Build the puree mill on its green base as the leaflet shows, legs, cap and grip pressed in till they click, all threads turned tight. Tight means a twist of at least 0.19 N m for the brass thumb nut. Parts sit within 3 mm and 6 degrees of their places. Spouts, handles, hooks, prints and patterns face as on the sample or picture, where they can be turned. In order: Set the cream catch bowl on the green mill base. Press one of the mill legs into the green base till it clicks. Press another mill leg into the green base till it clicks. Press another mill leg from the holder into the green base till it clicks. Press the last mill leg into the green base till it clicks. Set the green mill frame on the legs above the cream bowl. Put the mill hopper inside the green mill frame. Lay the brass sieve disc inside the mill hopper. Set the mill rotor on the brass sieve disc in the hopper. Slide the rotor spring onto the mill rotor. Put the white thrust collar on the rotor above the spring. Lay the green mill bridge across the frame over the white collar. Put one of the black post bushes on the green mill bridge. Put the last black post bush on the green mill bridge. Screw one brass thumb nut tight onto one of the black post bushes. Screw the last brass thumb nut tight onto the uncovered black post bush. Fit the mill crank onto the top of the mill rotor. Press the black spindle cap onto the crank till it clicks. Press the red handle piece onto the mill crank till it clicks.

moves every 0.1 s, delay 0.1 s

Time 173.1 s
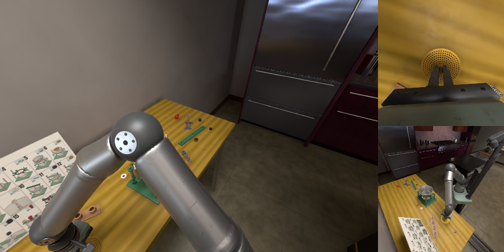C539 R411675289500600500477500403010e475555308

R500462500
R500452500
R502446502
R504445506
R509448515
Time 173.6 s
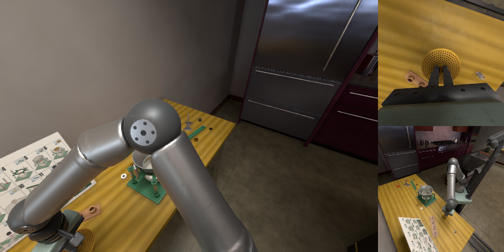C539 R411653290500600500476500403010e486545304

R516454525500499500500e534483496
R522464534
R527474541500499500500
R529480544500498499500
R530482545
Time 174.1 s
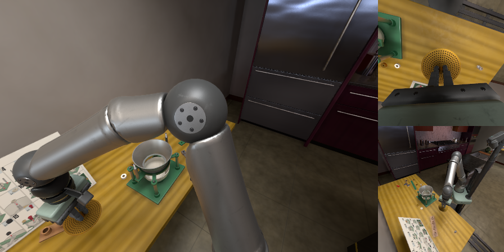C539 R421630305499600500478500402010e505535300

R529483546500499500500
R530483546500499500500
R530483546500499500500e521498503
R529483545500498500500
R529483546
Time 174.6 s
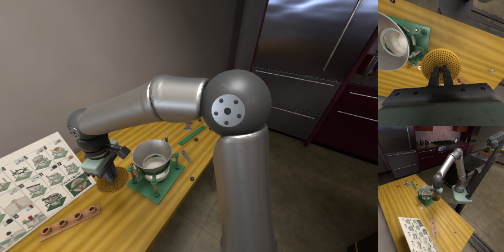C539 R438620330499600500481500402010e519532300

R529483545501499499500
R529484545501499499500
R529487544500499500500
R527498541500499500500
R524512537500499500500
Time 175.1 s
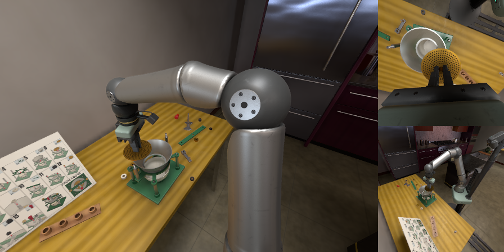C539 R455611355500600500483500401010e527533303

R516528526500499500500e508512521
R509538514e505512519
R503534505e501508513
R500523500e499505508
R500512499
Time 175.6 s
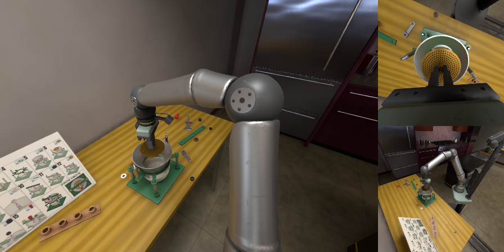C539 R463625367500600500485500401010e530539313

hold
hold
hold
R499509500
R498520500
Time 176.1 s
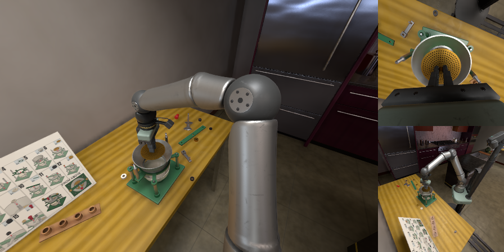C539 R463629367500600500485500401010e530539314

R498526500
R498527500
R499525499
R500520500
R501514500
